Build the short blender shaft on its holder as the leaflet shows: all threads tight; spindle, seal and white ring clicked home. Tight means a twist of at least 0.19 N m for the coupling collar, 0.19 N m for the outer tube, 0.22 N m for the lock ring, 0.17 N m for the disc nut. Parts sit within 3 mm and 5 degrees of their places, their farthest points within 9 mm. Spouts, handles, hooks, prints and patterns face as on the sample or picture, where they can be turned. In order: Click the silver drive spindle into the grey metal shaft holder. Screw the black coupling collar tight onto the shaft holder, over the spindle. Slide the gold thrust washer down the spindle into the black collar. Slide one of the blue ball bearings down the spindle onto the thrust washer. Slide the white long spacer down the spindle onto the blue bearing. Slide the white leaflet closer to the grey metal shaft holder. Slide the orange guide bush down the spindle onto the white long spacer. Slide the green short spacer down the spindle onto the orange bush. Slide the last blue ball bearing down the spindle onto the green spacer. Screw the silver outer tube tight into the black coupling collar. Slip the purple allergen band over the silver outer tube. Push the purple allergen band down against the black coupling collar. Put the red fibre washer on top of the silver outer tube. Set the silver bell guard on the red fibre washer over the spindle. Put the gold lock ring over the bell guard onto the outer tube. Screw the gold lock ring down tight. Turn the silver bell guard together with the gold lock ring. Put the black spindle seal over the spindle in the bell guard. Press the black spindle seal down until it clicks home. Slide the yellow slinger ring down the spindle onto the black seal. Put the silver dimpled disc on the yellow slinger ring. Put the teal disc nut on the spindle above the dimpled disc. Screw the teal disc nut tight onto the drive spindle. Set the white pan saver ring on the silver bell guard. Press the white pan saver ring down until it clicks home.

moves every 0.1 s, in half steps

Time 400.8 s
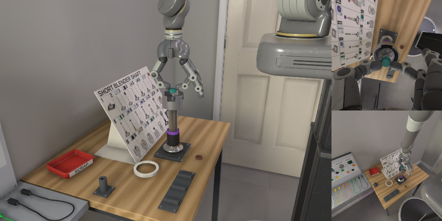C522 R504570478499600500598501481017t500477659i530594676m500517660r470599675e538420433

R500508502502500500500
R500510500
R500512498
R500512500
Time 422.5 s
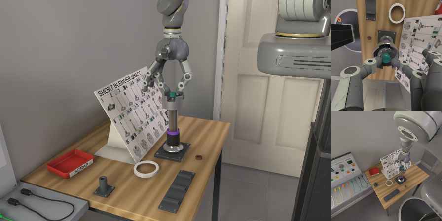C522 R503569479500600500406500535024t500475676i530596675m500522678r470596676e532435411

R500500498500416500500i500517490m500501500r500519488e506484520
R500498498500404500500i500517489r500515489
R500498500500400500500i500512491r500511491
R500500498500400500500i500508494r500509493
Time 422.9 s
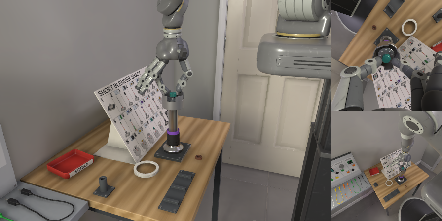C522 R503569478500600500408499461025t500475676i530622660m500523678r470619662e533431415

R500500498502402500500i500503497
R502500500502402500500i500505496
R502500500500400500500i500503497
R502500500500400500500
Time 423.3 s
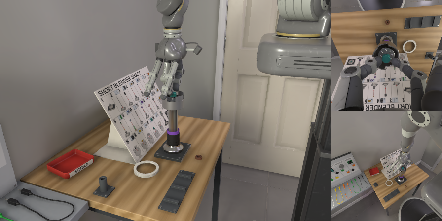C522 R503569478500600500461500408025t500475676i530624658m500523678r470625657e535428419

R500500500500402500500
R502500498500402500500
R502498500500402500500
R502500500500400500500
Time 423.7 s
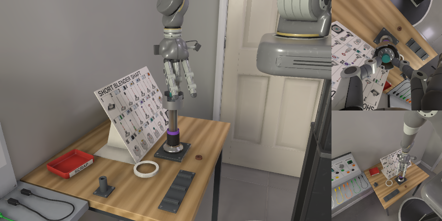C522 R503569478500600500536500407025t500475676i530625657m500523678r470624657e536424424

R502500502500398500500
R502500502500398500500
R502500502500396502500
R500500502500396502500
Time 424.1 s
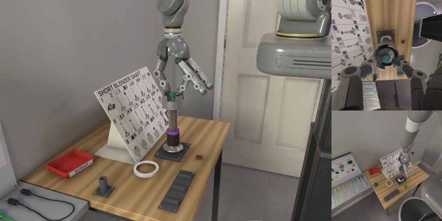C522 R503569478500600500592500460025t500475676i530625657m500523678r470624657e538420432

R500498502500398500500
R500498502502396500500
R500500500500396500500
R502500500500400500500
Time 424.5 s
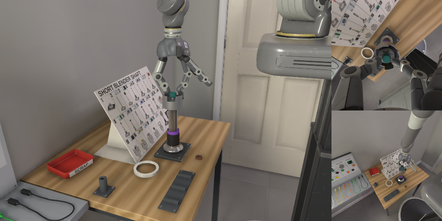C522 R503569478500600500592500538025t500475676i530625657m500523678r470624657e540418439

R500500502500416500500
R500502502500440500500
R500510500500468500500
R500518500t500504500m500496500
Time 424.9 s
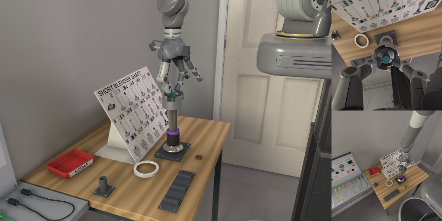C522 R504570479500600500564500577025t500475676i530625657m500523678r470624657e541417443

R500514500m500495500
R500504500t500499500
R502500500500500500500t500501499m500498499
Rt500505498i500496503m500492497r500498502
